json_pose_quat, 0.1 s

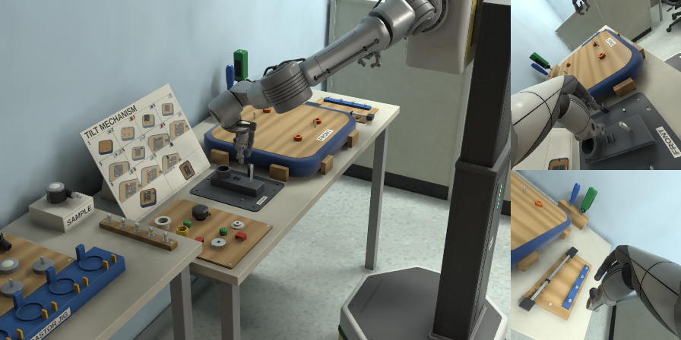R 424 -432 171, 0 0 -100, 100 1 0, 7, tips 17 34 123, 18 68 124, 7 47 80, -11 43 71. L 537 294 92, 1 0 -100, -13 99 0, 19, tips 15 -26 134, 17 -75 135, 7 -47 80, -11 -43 71. Base. Camera -458 1999 1116, 43 -77 -48, -87 -49 0
{"right": {"position": [0.424, -0.432, 0.171], "rotation": [0.001, 0.705, 0.710, 0.000], "gripper": 0.007, "thumb": [0.017, 0.034, 0.123], "index": [0.018, 0.068, 0.124], "middle": [0.007, 0.047, 0.080], "ring": [-0.011, 0.043, 0.071]}, "left": {"position": [0.537, 0.294, 0.092], "rotation": [0.005, -0.065, 0.998, -0.001], "gripper": 0.019, "thumb": [0.015, -0.026, 0.134], "index": [0.017, -0.075, 0.135], "middle": [0.007, -0.047, 0.080], "ring": [-0.011, -0.043, 0.071]}, "base": [0.000, 0.000, 0.000]}

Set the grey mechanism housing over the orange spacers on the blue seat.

{"right": {"thumb": [0.017, 0.034, 0.122], "index": [0.018, 0.067, 0.124], "middle": [0.007, 0.047, 0.079], "ring": [-0.011, 0.044, 0.071]}, "left": {"position": [0.545, 0.319, 0.086], "rotation": [-0.001, -0.008, 1.000, 0.001], "thumb": [0.015, -0.026, 0.135], "index": [0.016, -0.075, 0.135]}, "base": [0.000, 0.000, -0.001]}
